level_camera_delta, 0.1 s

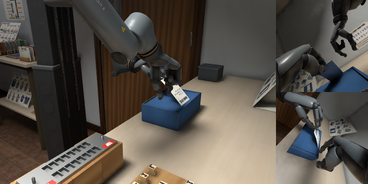R 84 238 645, 11 99 -8, 76 -3 65, 17, tips 17 23 124, 26 69 125, 6 44 75, -13 40 67. L 97 223 775, 69 54 -49, -44 84 31, 0, tips 17 -36 123, 24 -49 124, 6 -49 125, -13 -47 121. Base. Camera 376, 0 34 94, 100 1 0

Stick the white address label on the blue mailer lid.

R523507532500500500501t500500500i500500500m500500500r500500500 L490516507t501493498i500505498m500502499r500500500 B500500500
